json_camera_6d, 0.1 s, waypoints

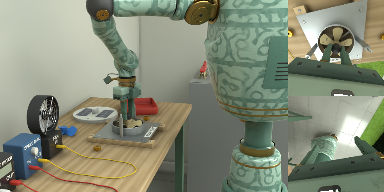R 608 59 1843, 1 96 27, 97 -8 24, 110. L -62 75 1477, 2 96 27, 64 -22 74, 27. Base. Camera 545, -1 -96 -27
{"right": {"position": [0.608, 0.059, 1.843], "rotation": [-0.254, -0.254, 0.933, 0.967, -0.078, 0.242], "gripper": 0.110}, "left": {"position": [-0.062, 0.075, 1.477], "rotation": [-0.772, -0.157, 0.616, 0.635, -0.216, 0.742], "gripper": 0.027}, "base": [0.000, 0.000, 0.000]}

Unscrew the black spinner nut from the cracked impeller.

{"right": {"position": [0.608, 0.059, 1.843], "rotation": [-0.254, -0.254, 0.933, 0.967, -0.078, 0.242], "gripper": 0.110}, "left": {"position": [-0.063, 0.074, 1.477], "rotation": [-0.999, 0.025, -0.033, -0.039, -0.268, 0.963], "gripper": 0.000}, "base": [0.000, 0.000, 0.000]}
